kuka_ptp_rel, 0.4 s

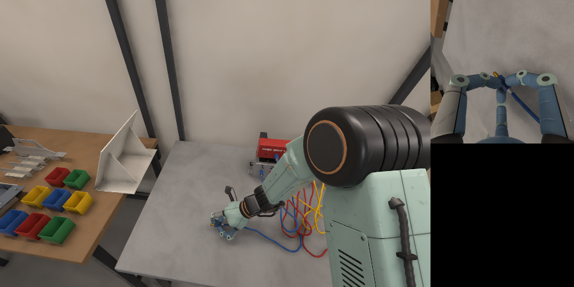R joints -15 35 125 79 37 24, 351 258 893, -7 62 -78, 8 -78 -62, 12, tips 0 -11 129, 14 6 132, -14 6 132. Torso joints 305. Base. Camera 54 222 1565, 75 11 -66, 14 -99 0

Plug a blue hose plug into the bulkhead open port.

PTP_REL {A1 0.02, A2 -9.52, A3 2.61, A4 -1.47, A5 -1.11, A6 10.48}
GRIP(0.1)
SET_index({index_x -2.1, index_y -0.7, index_z -2.2})
SET_middle({middle_x 2.1, middle_y -1.2, middle_z -2.1})
